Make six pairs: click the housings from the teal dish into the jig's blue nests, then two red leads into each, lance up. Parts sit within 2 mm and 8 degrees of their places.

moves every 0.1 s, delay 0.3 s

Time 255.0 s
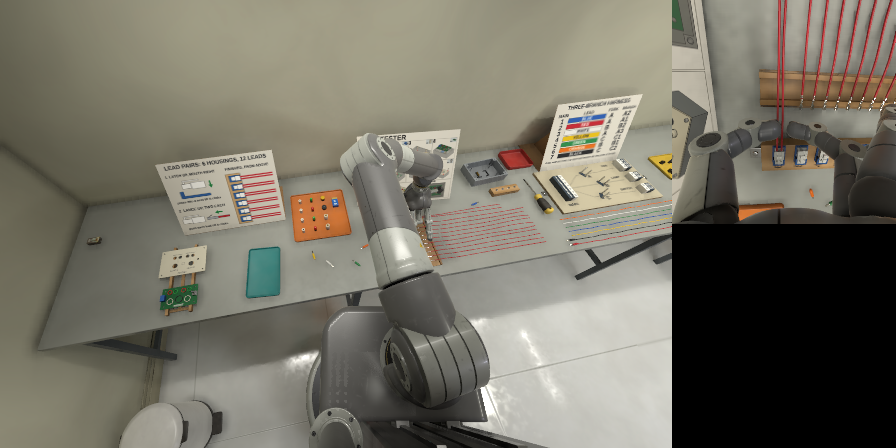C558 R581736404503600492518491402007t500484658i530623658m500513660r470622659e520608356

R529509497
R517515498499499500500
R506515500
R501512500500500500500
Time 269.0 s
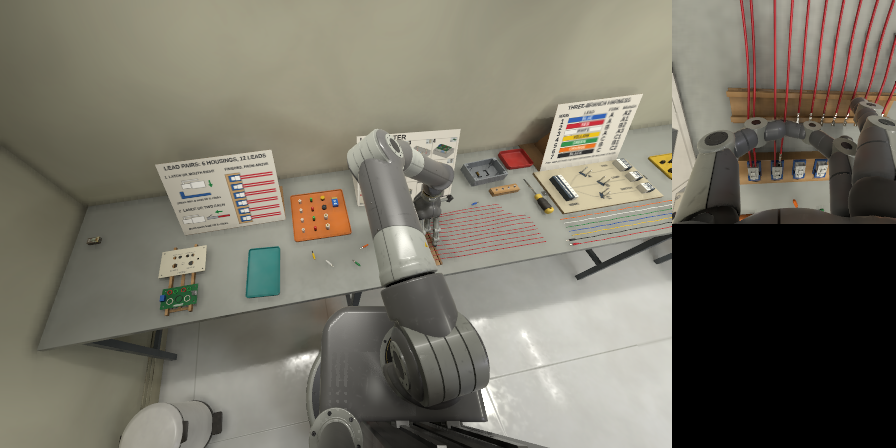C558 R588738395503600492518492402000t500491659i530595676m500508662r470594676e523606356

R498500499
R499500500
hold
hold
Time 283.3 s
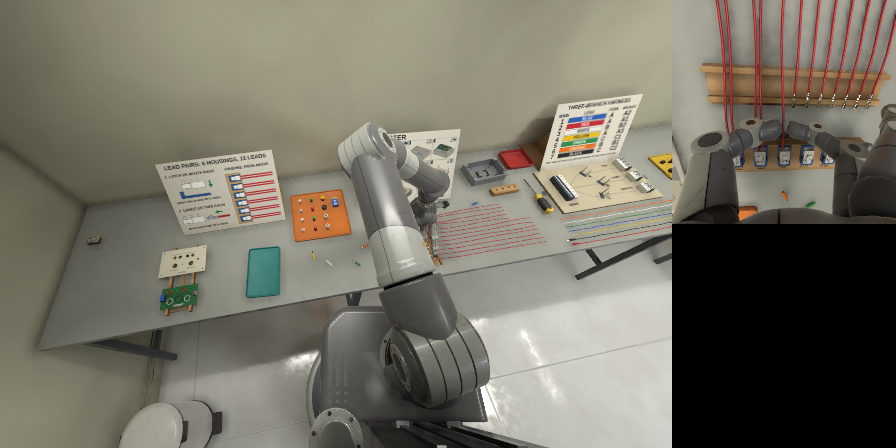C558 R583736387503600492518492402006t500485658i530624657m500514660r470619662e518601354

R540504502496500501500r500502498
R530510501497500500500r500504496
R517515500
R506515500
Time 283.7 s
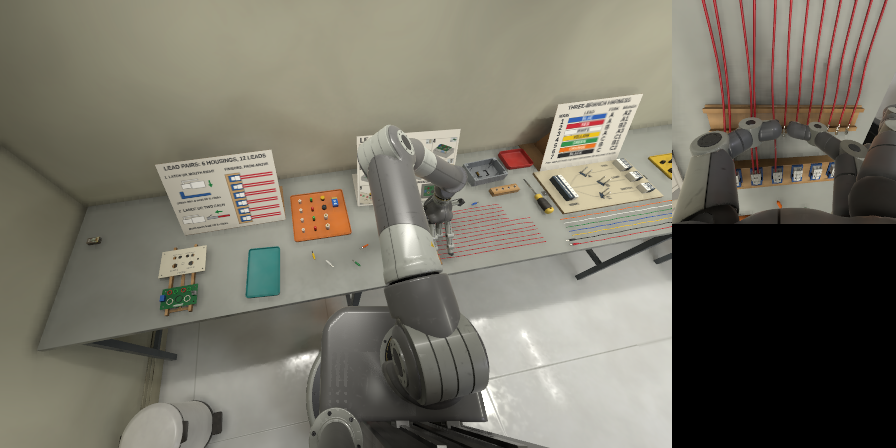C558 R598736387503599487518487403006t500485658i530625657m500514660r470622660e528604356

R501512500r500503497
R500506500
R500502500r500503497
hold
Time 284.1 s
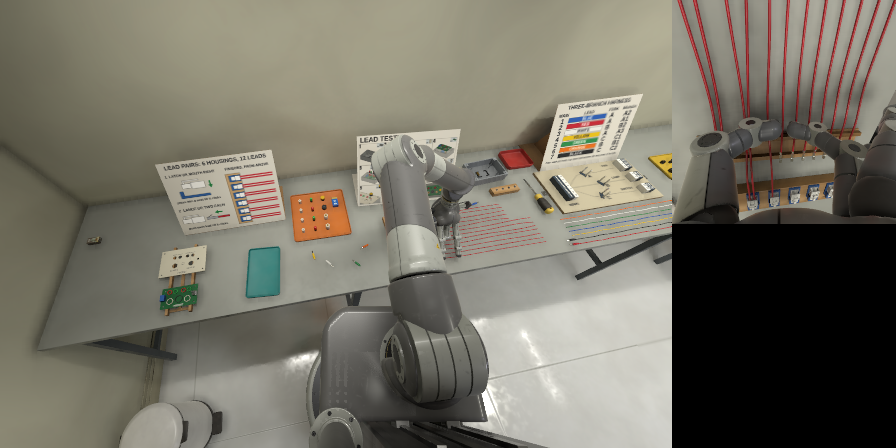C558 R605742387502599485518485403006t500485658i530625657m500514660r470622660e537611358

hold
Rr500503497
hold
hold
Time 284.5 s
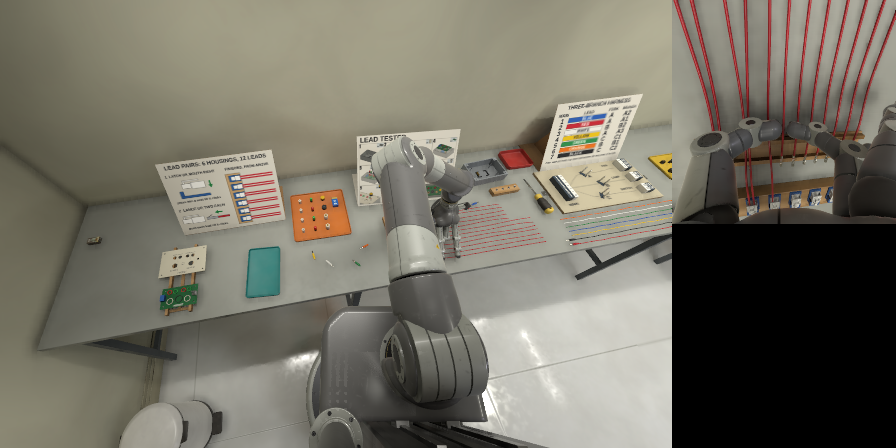C558 R605743387503599485518485403006t500485658i530625657m500514660r470621661e537613358

Rr500503497
hold
Rt500505500m500495500r500505495
hold
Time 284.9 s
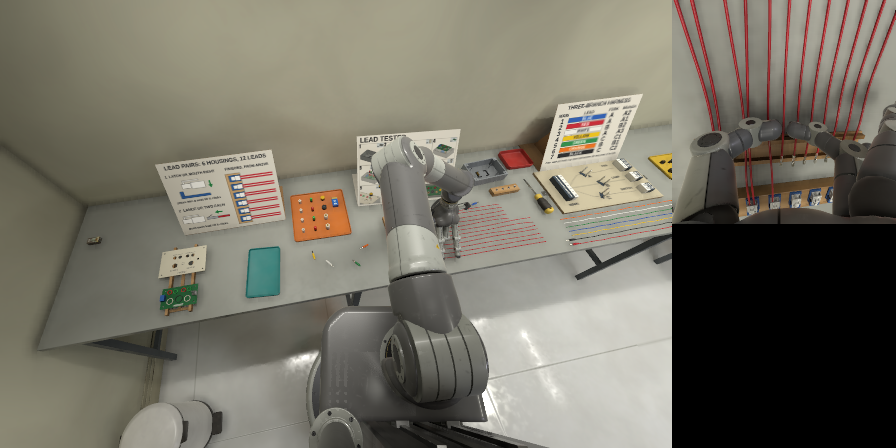C558 R605743387503599485518485403006t500485658i530625657m500514660r470620661e537613358

Rm500495500
Rt500504500m500495500
Rt500504500m500495500
Rt500504500m500494500
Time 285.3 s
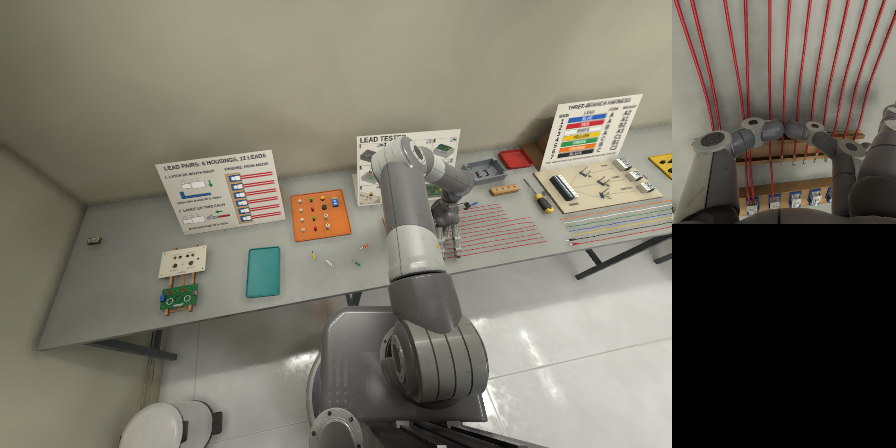C558 R605743387503599485518485403000t500488658i530625657m500510660r470619662e537613358

Rt500505499
Rt500503497m500494496
Rt500510493i500495504m500484489r500503498
Rt500515489i500493506m500475481r500499501
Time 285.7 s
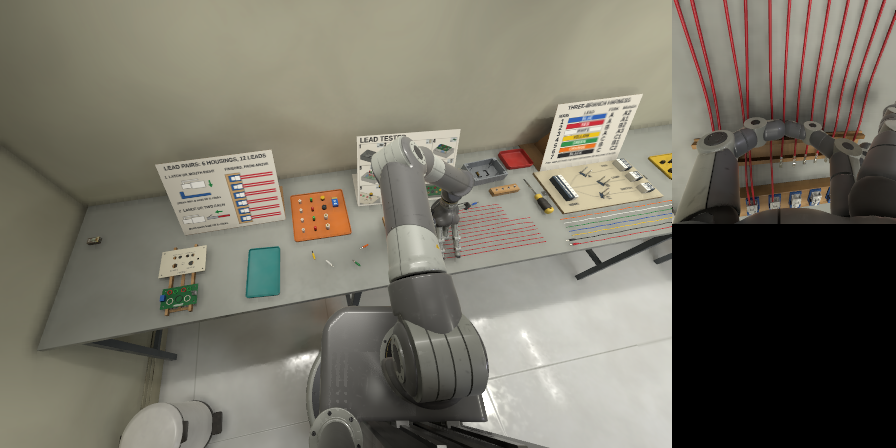C558 R605743387503599485518485403000t500490659i530625657m500508662r470619662e537613358

R499495500t500517488i500493506m500472479r500495504
R497487500i500492506r500491506
R491485499502500500500i500492506r500492506
R482490497505500500500i500492506r500493505
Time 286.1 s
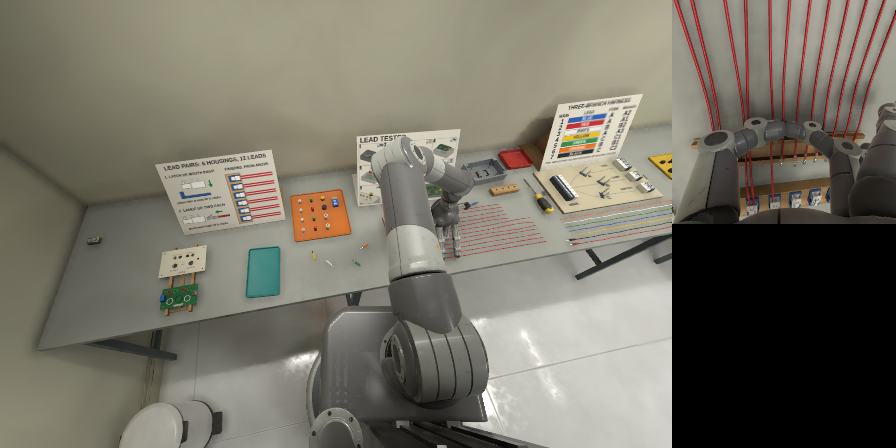C558 R605743387503599485518485403000t500491658i530620661m500508661r470619662e537613358

R477495496505500500500i500492505r500492505e479483496
R478498497503500500500i500492505r500494504
R482500497i500492505m500473480r500496502
R488501497500500500500i500492504r500496502
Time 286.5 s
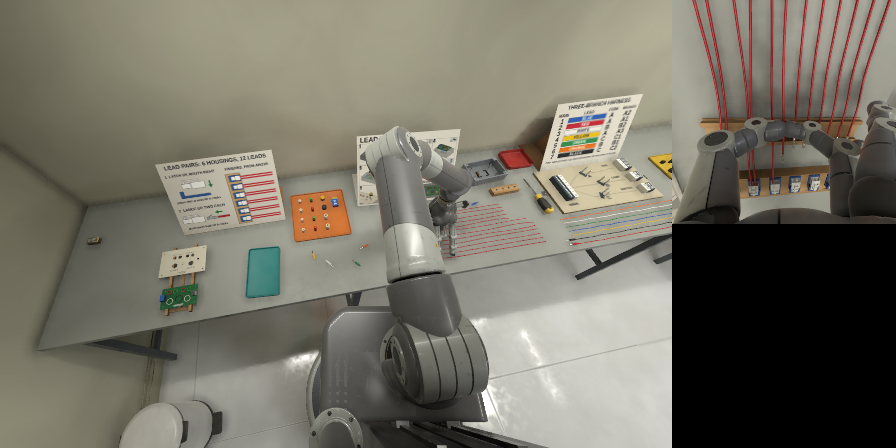C558 R599738387503599490518490402000t500491658i530611668m500508661r470610669e532606357

R493500499r500497501
Ri500496502r500496502
R499500500i500495502r500496502
Rr500495502
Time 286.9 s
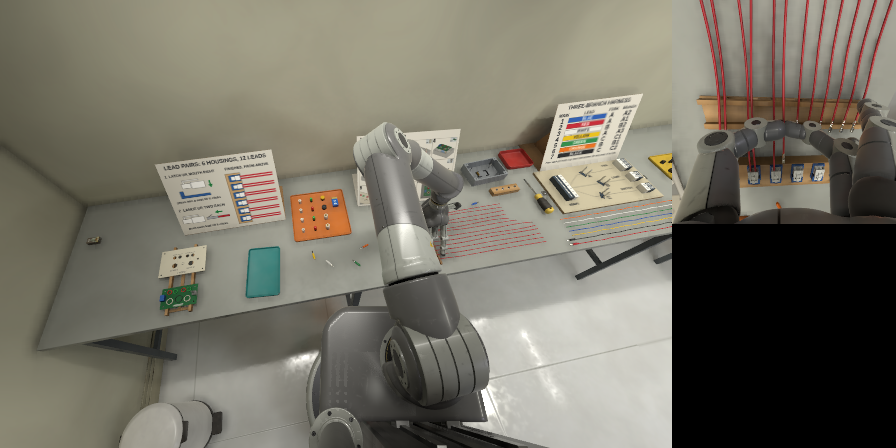C558 R592737386503600492518492402000t500491658i530601674m500508661r470603673e526602356

hold
Rr500497501
Rr500498501
Rr500498501
hold
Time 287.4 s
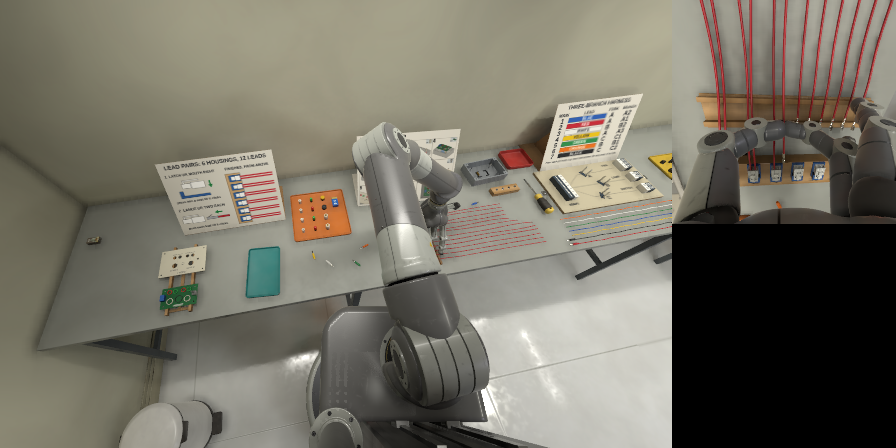C558 R592737386503600492518492402000t500491658i530595676m500508661r470597675e525602356

hold
R499500504
R497500507
R496500505
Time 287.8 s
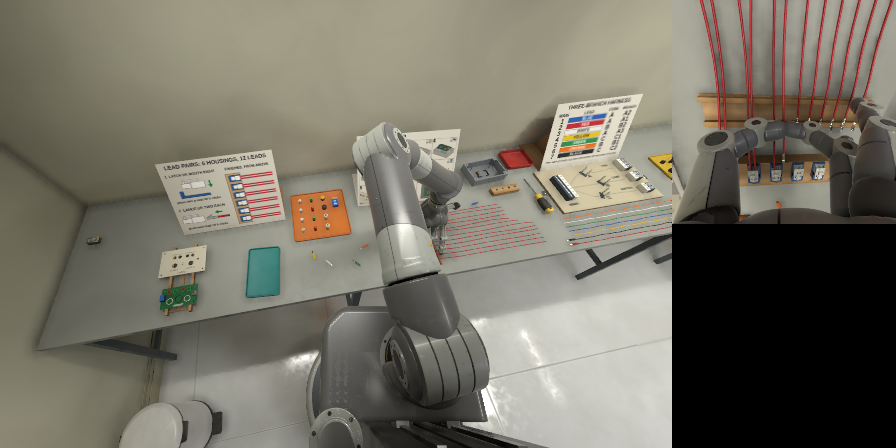C558 R592737386503600492518492402000t500491658i530595676m500508661r470595676e525602356

R496500501
R496500499501500500500
R496500499
R495500499
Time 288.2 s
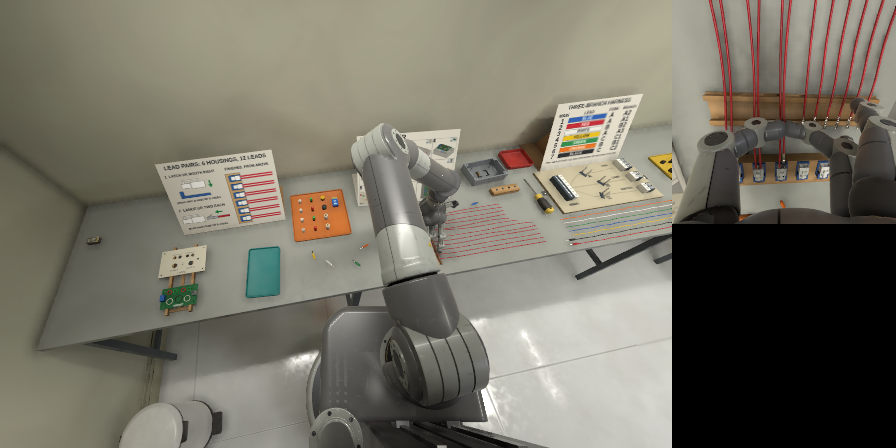C558 R590737388503600492518492402000t500491658i530595676m500508661r470595676e525603356

R495499499
R495499499
R496500499
hold
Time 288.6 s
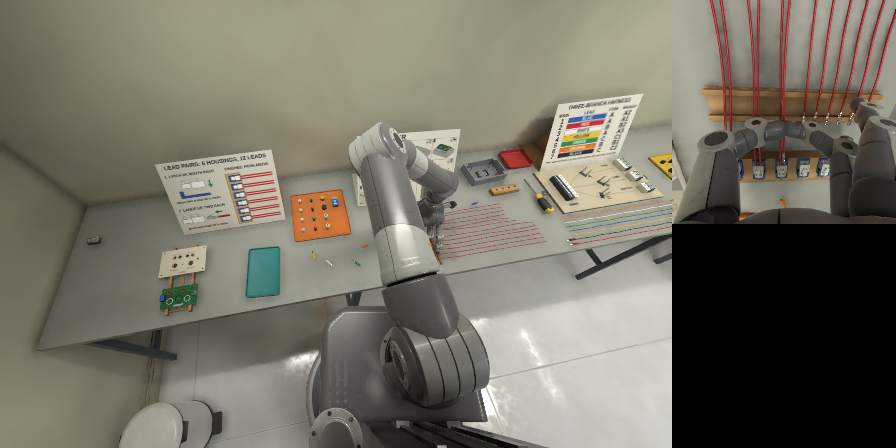C558 R588738387503600493518492402000t500491658i530595676m500508661r470595676e523602356

hold
hold
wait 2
R497501498
R493502497
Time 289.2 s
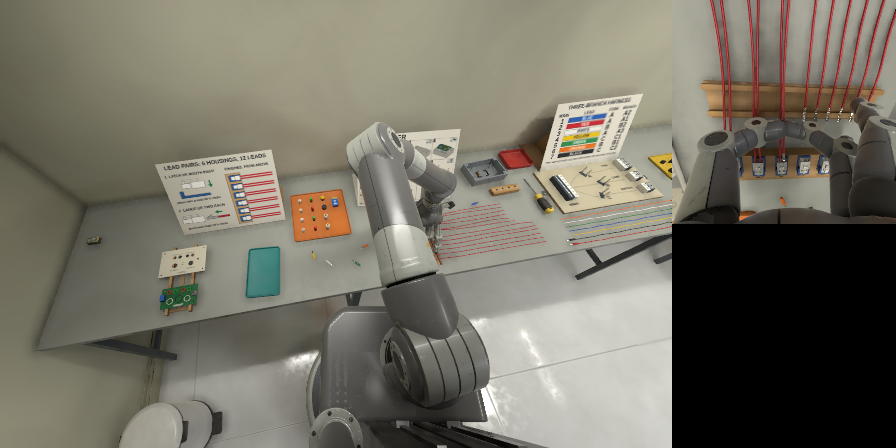C558 R587737387503600493518492402000t500491658i530595676m500508661r470595676e522601355

R492501497
R492501497
R493501498
R494501498
R494500498
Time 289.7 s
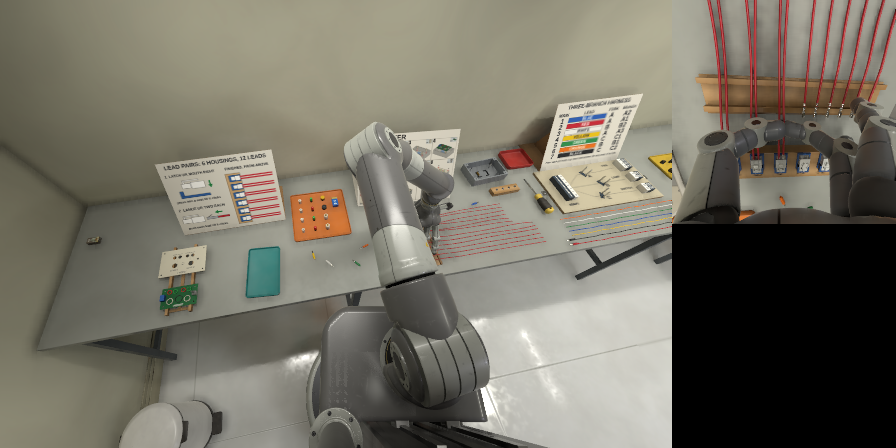C558 R585738386503600493518492402000t500491658i530595676m500508661r470595676e520601355

R494500499
R495500499
R495501499
hold
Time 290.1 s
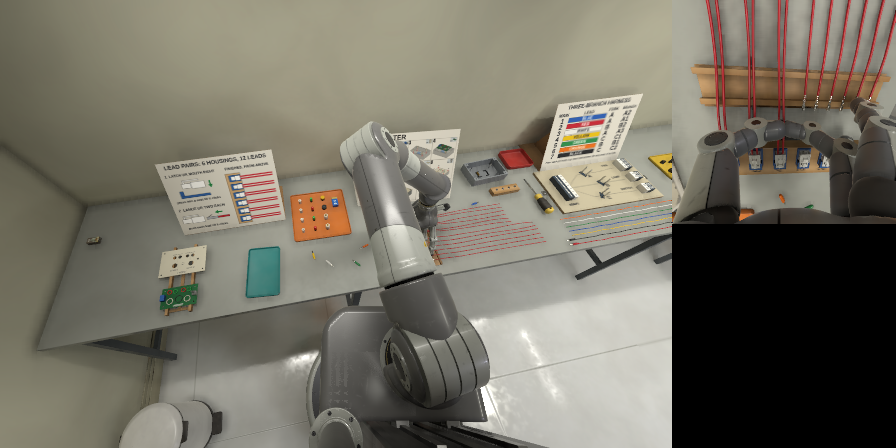C558 R582738385503600493518493402000t500491658i530595676m500508661r470595676e518600354

hold
hold
R498500500
R499500500
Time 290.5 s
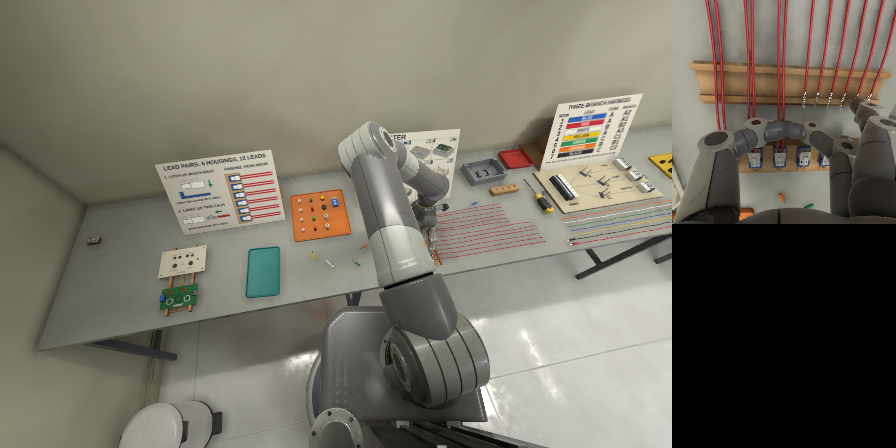C558 R581738385503600493518492402000t500491658i530595676m500508661r470595676e518600354

R500500500
R501500500
R502500501
hold
R502499500
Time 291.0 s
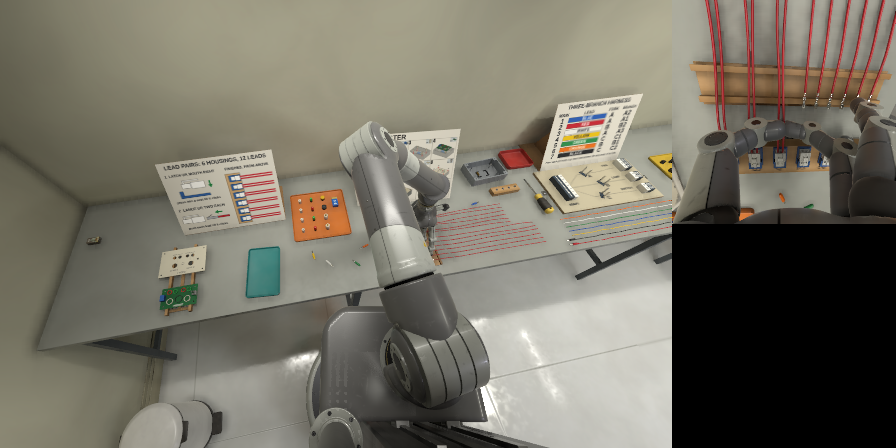C558 R582738385503600493518493402000t500491658i530595676m500508661r470595676e518600354

hold
R501500500
hold
hold
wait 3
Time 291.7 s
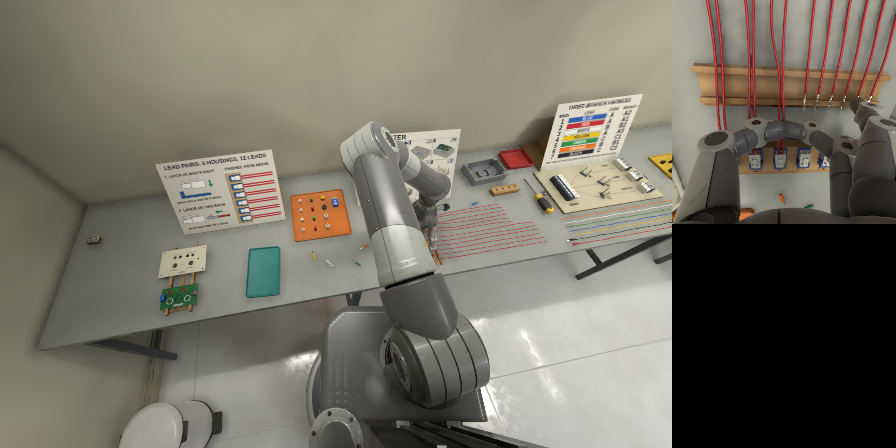C558 R582738385503600493518493402000t500491658i530595676m500508661r470595676e519601354

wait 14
R500500500t500516489
R499500500t500511492i500508496m500480486r500508496
Rt500501497i500520489m500494494r500519489
Rt500495499i500522487m500504498r500522486
Rt500494500i500519487m500506499r500519487
R500498500t500494501i500513489r500513491
R505492500499500500500t500494501r500508494
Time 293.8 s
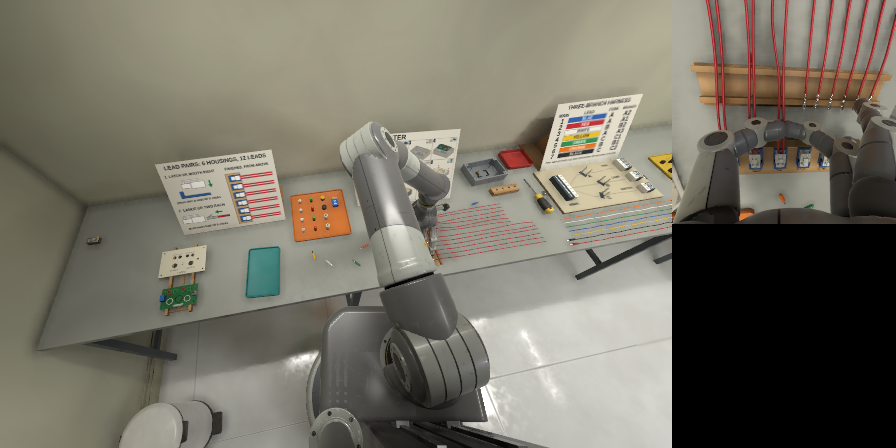C558 R582738385503600493518493402000t500491658i530603672m500508661r470602673e518601354

R511488499t500497501i500505496m500501500r500505496
R524492498498499500500t500500501r500502498
R536499496496498500500t500501500
R542504496496498500500
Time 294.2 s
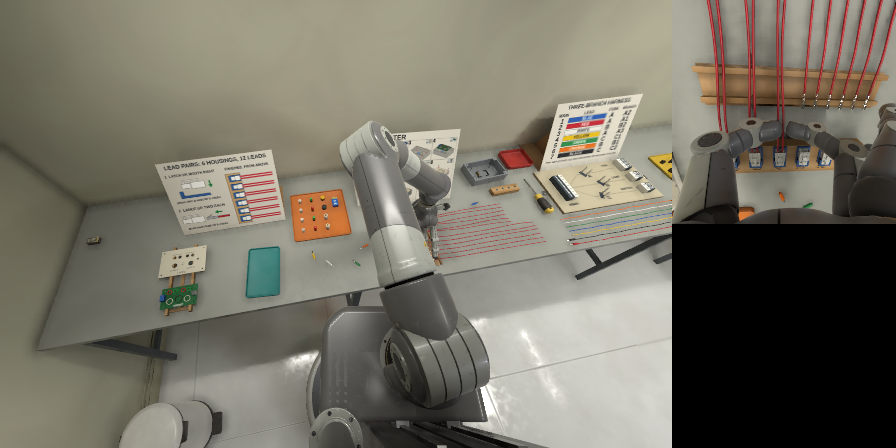C558 R583737385503600492518492402005t500485658i530622658m500513660r470623659e519600354

R540505497496498500500
R528509498
R516515498499499500500
R507515500
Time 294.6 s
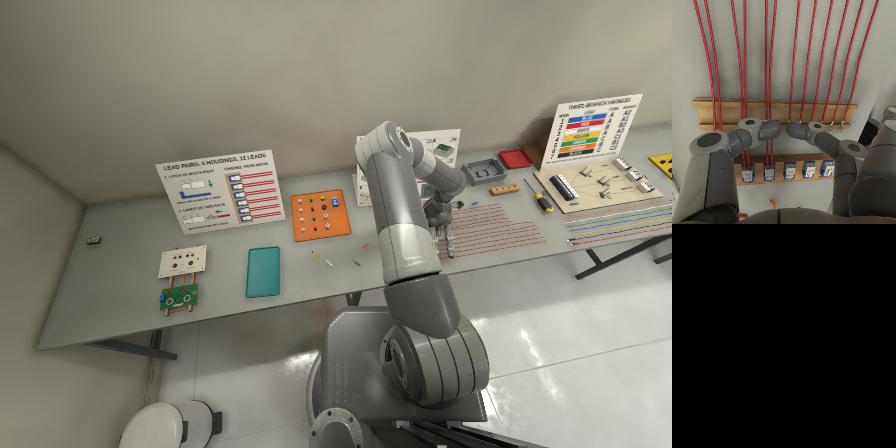C558 R597736383503599488520487403006t500484658i530625657m500513660r470624657e528602356

R502512500
R499507500
hold
hold
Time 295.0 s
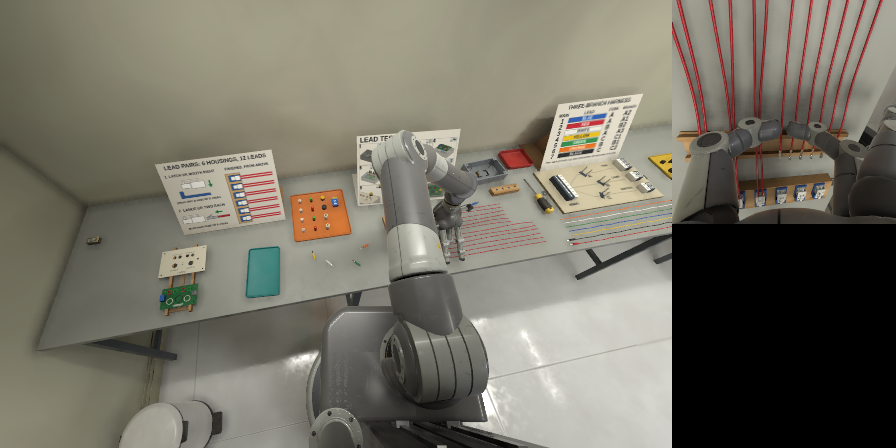C558 R606741383503599485522484404006t500484658i530625657m500513660r470625657e537609358

hold
hold
hold
hold
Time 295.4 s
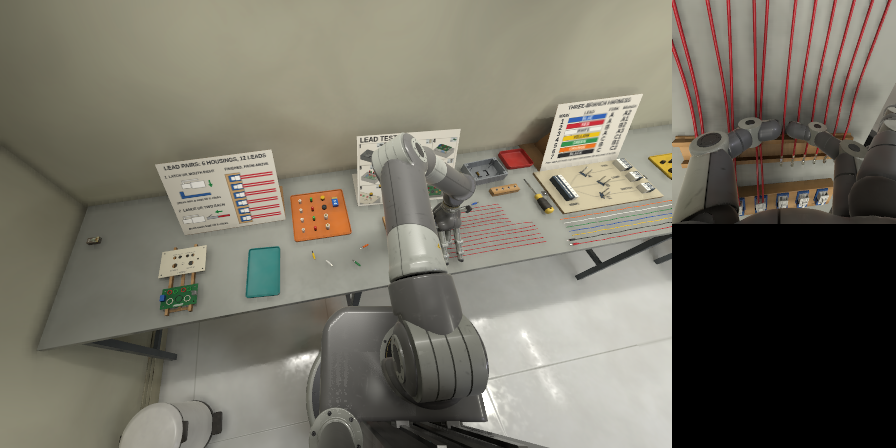C558 R605743383503599485522485404006t500484658i530625657m500513660r470625657e537610358

hold
hold
hold
hold
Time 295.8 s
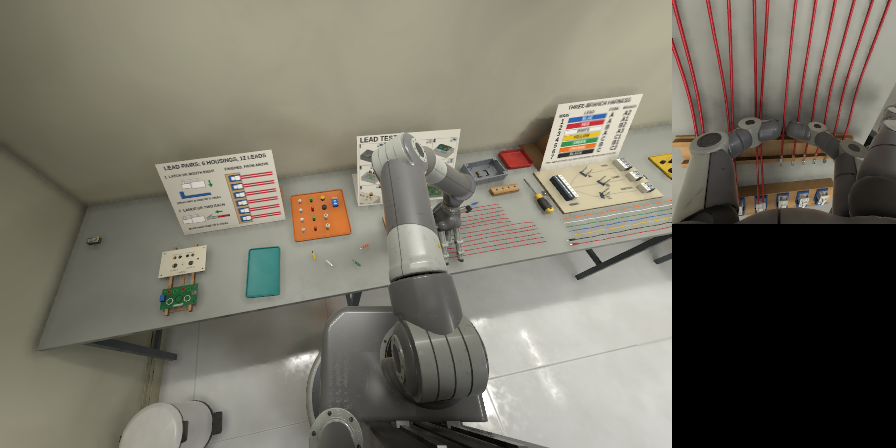C558 R605743383503599485522485404006t500484658i530625657m500513660r470625657e537610358

hold
hold
hold
Rt500505500m500495500
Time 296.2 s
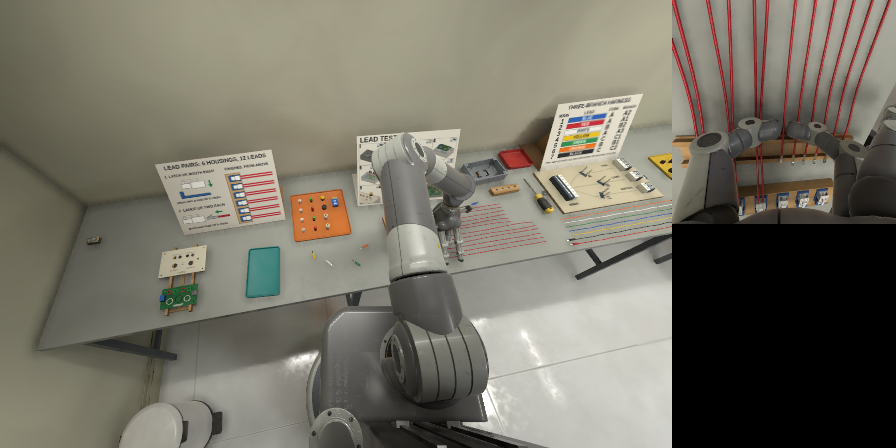C558 R605743383503599485522485404006t500484658i530625657m500513660r470625657e537610358

hold
hold
Rt500504500m500495500
Rt500504500m500495500
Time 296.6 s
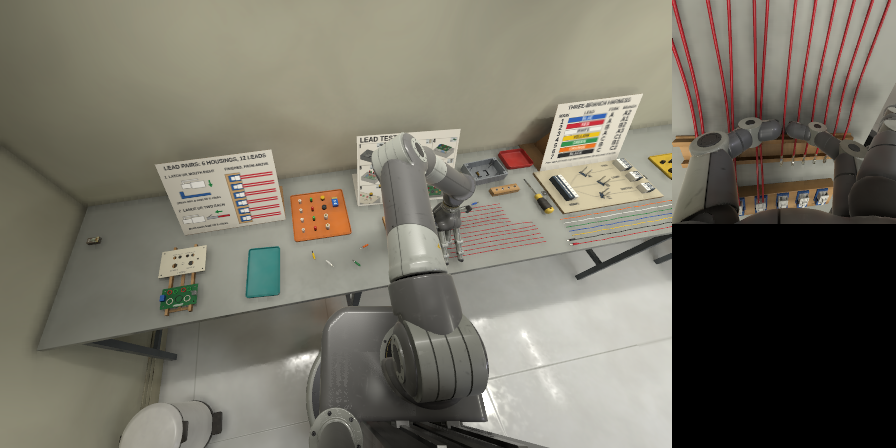C558 R605743383503599485522485404004t500485658i530625657m500513660r470625657e537610358

Rt500504500m500495500
Rt500505499m500495499
Rt500506499
Rt500505496i500498502m500491494r500498501
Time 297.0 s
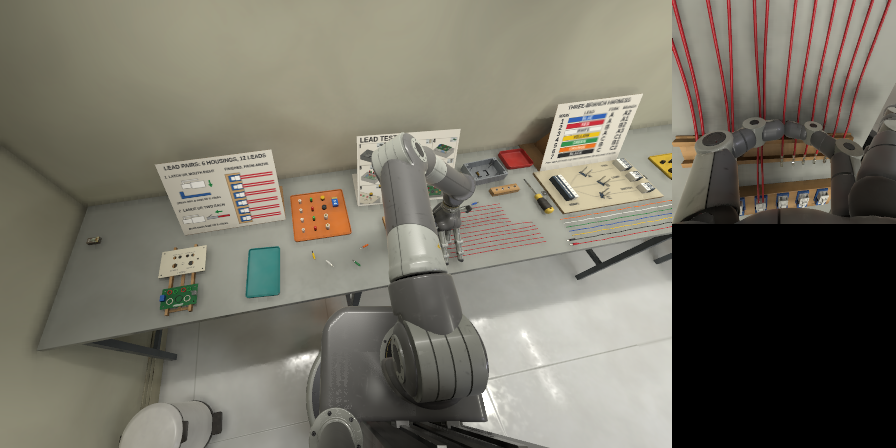C558 R605743383503599485522485404000t500489658i530625657m500508661r470625657e537610358

Rt500511492i500495504m500481487r500493506
R499494499t500516488i500493506m500473480r500493506
R498486498501501500500t500517487i500493506m500472479r500492506
R491485496503501500500i500492506r500492506
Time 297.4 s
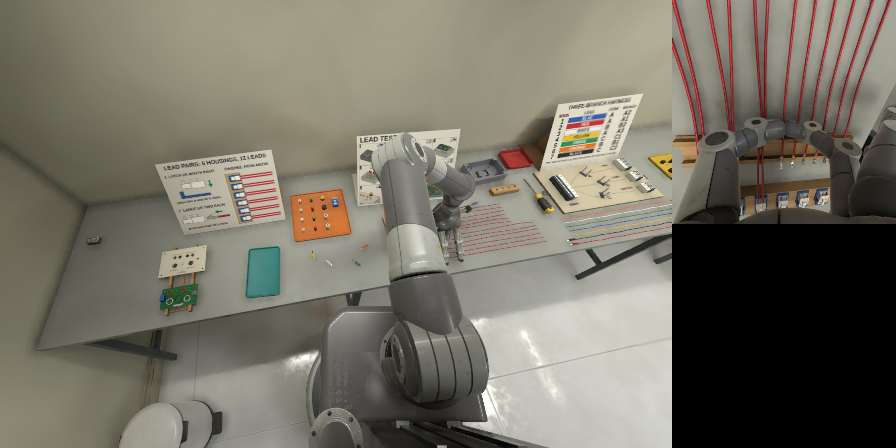C558 R605743383503599485522485404000t500490660i530625657m500508662r470624657e537610358

R482490493505502500500i500492506r500492506e484482497
R478496491504503500500i500492506r500492505
R479499493503502500500i500492505r500492505
R484500496i500493505r500492505
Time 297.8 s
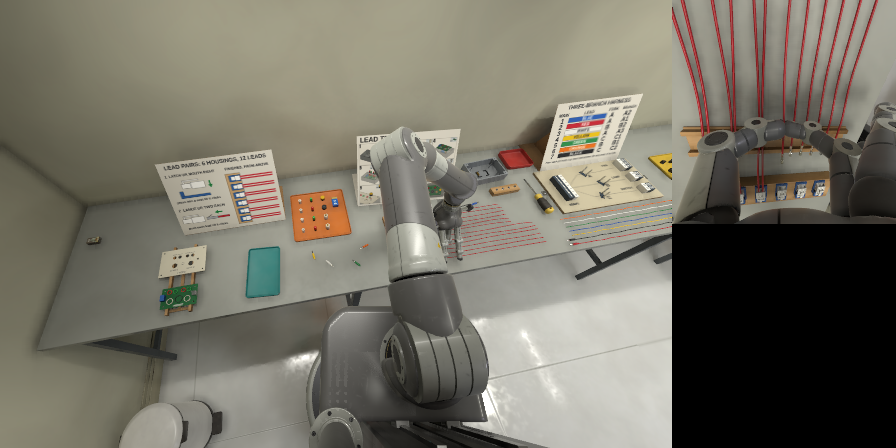C558 R603738382503599488521487403000t500491659i530617664m500508661r470615665e534605357

R489500497i500496502r500492505
R493500498i500497502r500492504
R496500499i500501499r500494503
R499500500r500495502
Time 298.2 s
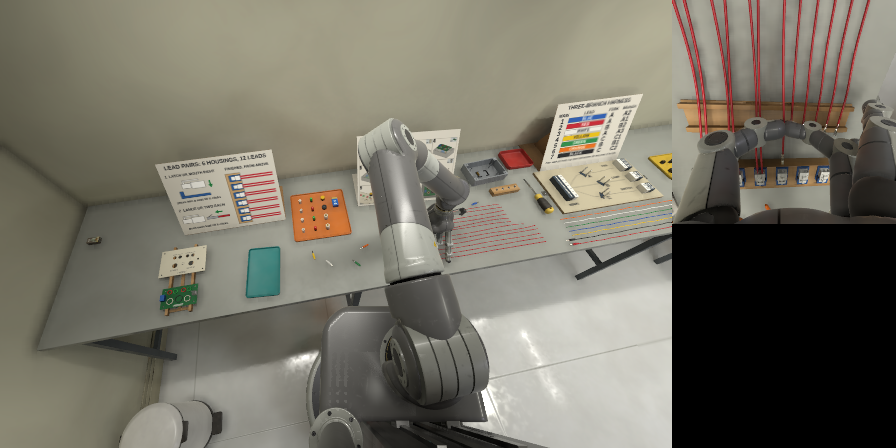C558 R595737379503600493518492402000t500491659i530607671m500508661r470605671e528599356

Rr500496502
hold
hold
hold
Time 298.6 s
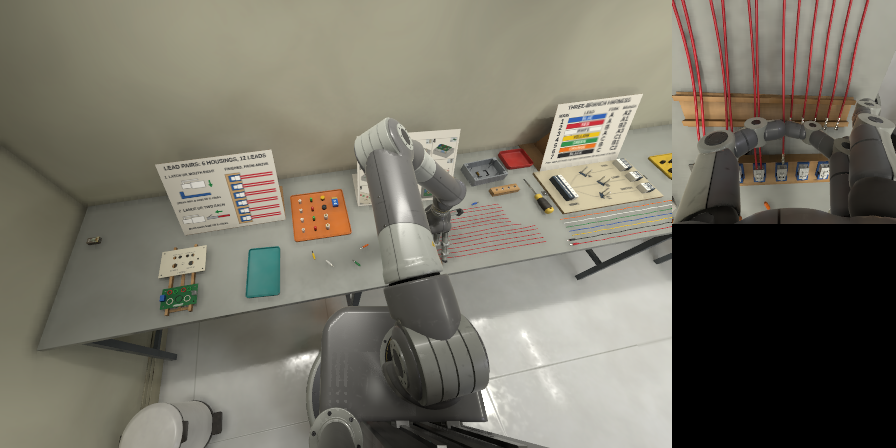C558 R593737379503600492518492402000t500491659i530602674m500508661r470597675e526599356

hold
hold
R499501502
R498502504
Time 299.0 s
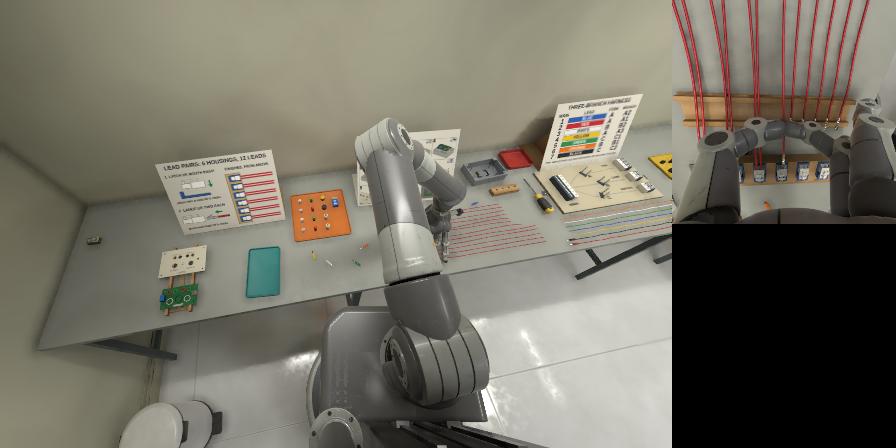C558 R593737379503600492518492402000t500491659i530603674m500508661r470595676e526599356

R496502503
R495501500
R495500498
R496500499
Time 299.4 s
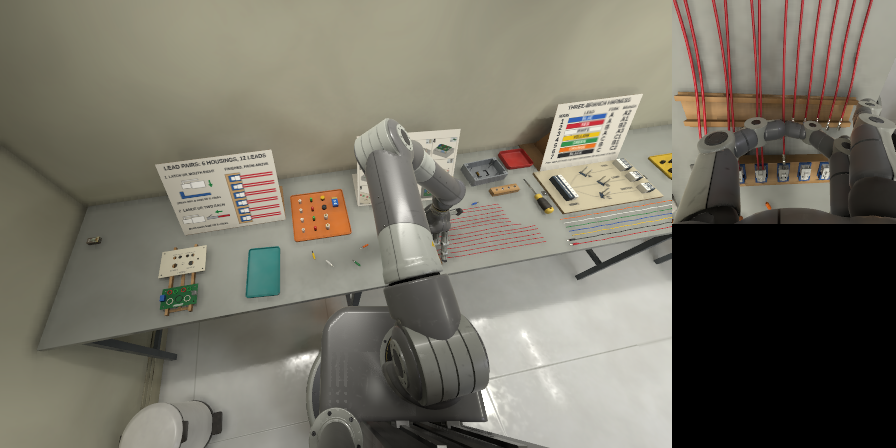C558 R592738380503600492518492402000t500491659i530603674m500508661r470594677e526600356

R496500499
R495500499
R495500499
R496500500
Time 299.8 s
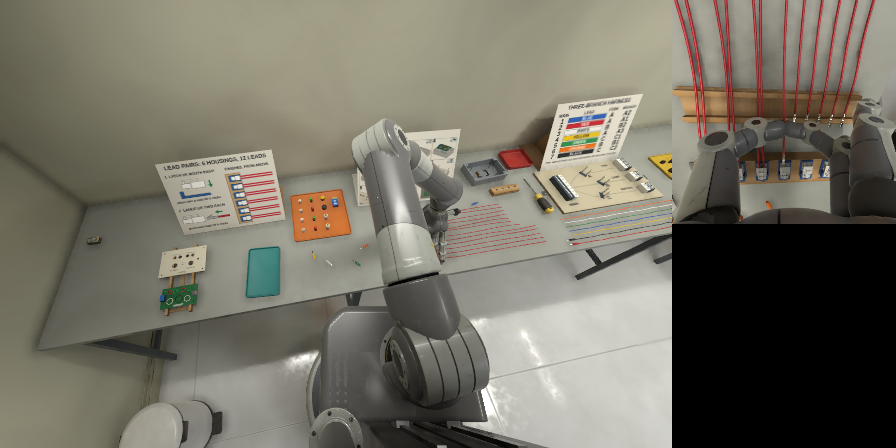C558 R590738379503600492518492402000t500491659i530603674m500508661r470594677e525599355

R498499500
hold
hold
hold
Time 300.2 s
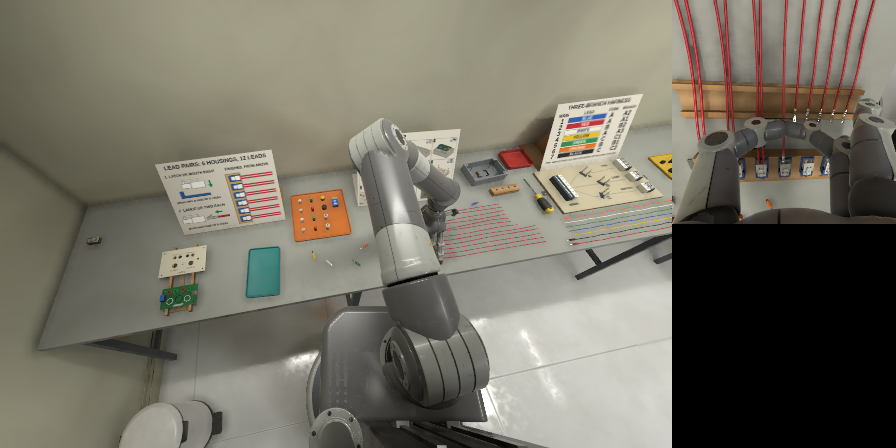C558 R588738379503600492518492402000t500491659i530603674m500508661r470594677e523599355

hold
R497501498
R493501497
R492500496
R493500496
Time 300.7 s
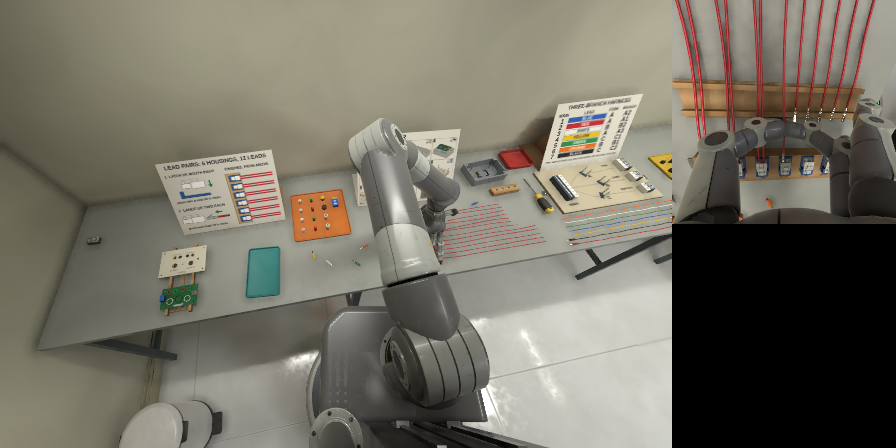C558 R588738379503600492518492402000t500491659i530603674m500508661r470594677e523599355

R493500498
R493500499
R494500499
R496500499
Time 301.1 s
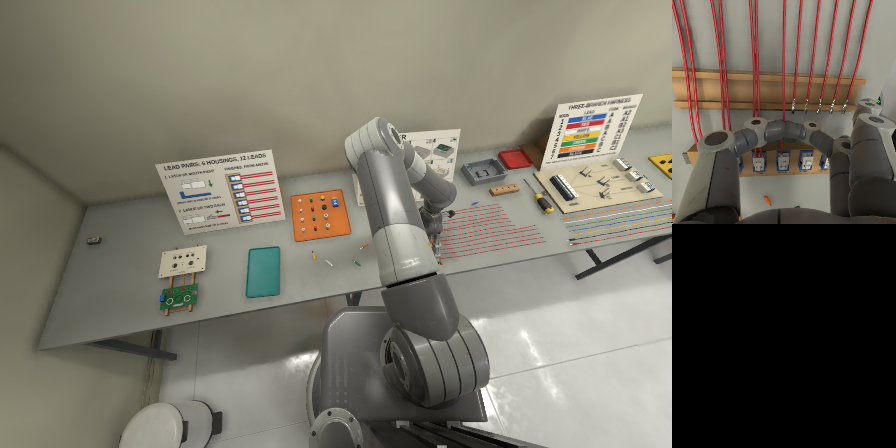C558 R585738377503600492518492402000t500491659i530603674m500508661r470594677e521598354

R496500499
R496501499
R496501499
R497500499500500500500
